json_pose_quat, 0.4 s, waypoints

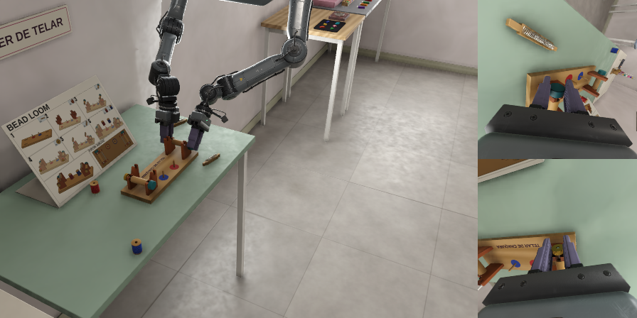R 603 -55 60, 20 0 -98, -98 -3 -20, 24. L 600 60 59, 69 3 -72, 72 3 69, 29. Base. Camera 1778 798 952, -75 -35 -57, -43 90 1
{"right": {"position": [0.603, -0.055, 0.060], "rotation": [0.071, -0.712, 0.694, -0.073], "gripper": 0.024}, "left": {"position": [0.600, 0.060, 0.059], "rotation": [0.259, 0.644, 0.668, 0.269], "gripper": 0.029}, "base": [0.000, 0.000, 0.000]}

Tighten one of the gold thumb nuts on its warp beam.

{"right": {"position": [0.602, -0.054, 0.060], "rotation": [-0.001, -0.715, 0.699, -0.003], "gripper": 0.036}, "left": {"position": [0.599, 0.062, 0.059], "rotation": [0.347, 0.608, 0.617, 0.359], "gripper": 0.041}, "base": [0.000, 0.000, -0.001]}
